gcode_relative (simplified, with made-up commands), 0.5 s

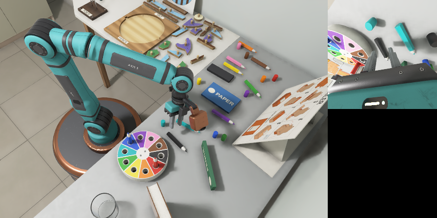R 533 -1 74, 5 -37 -93, 56 78 -28, 34. Base. Camera 704 -513 1027, -22 50 -84, 92 39 -1

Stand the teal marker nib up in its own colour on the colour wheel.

G91 G1 X37.9 Y22.9 Z-8.5 A13.7 B8.3 C13.2 S34.0
